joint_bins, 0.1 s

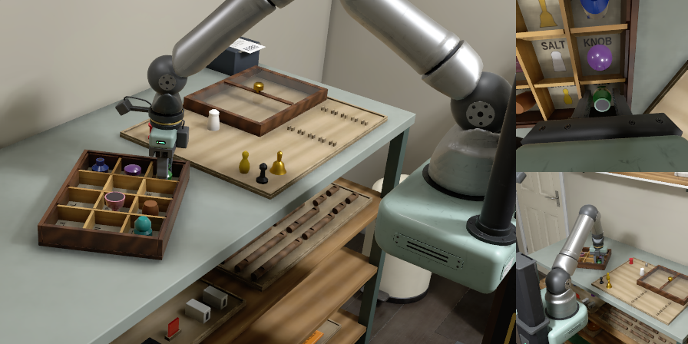R joints -15 52 16 86 -19 45 9, 573 261 28, 0 0 -100, 50 -86 0, 38. Torso joints 526. Camera -344 1392 834, 46 -75 -47, -83 -56 8

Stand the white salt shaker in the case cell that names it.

128 127 128 128 128 128 128 105 128
